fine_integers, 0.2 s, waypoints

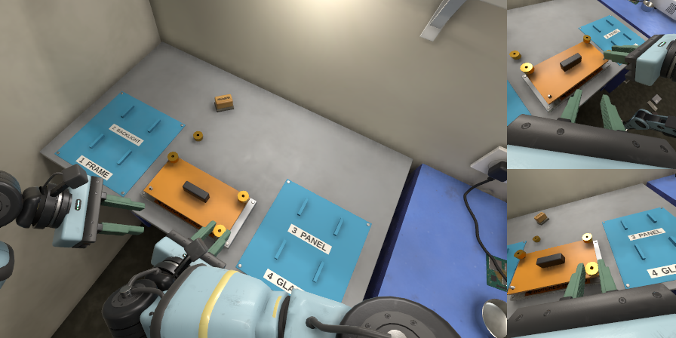R 422 -3 76, 81 -12 -58, -14 -99 1, 24. L 380 143 101, 36 -62 -70, -86 -50 0, 36. Base. Camera 309 -101 624, 44 14 -89, 39 -92 4
42231,-345,7591,27234,-1879,14036,2364,38042,14338,10133,22427,-12883,9428,3553,0,0,0

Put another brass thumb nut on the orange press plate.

42858,-366,7139,27255,-1862,14038,1232,38051,14324,10118,22436,-12888,9412,3553,21,13,-1
